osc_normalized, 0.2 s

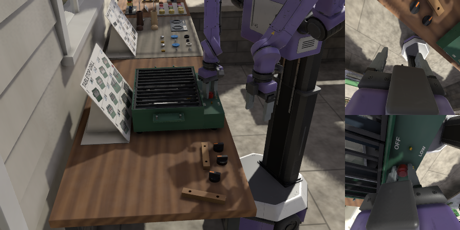R 398 13 107, 0 1 -100, -100 -8 0, 29. L 406 332 197, 0 0 -100, 4 -100 0, 77. Base. Camera 1094 1099 814, -36 -76 -53, -90 44 -2

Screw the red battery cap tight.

[-0.002, -0.001, -0.002, 0.000, -0.001, 0.171, 0.49, 0.000, 0.000, 0.000, 0.000, 0.000, 0.000, -0.64, 0.000, 0.000, 0.000]
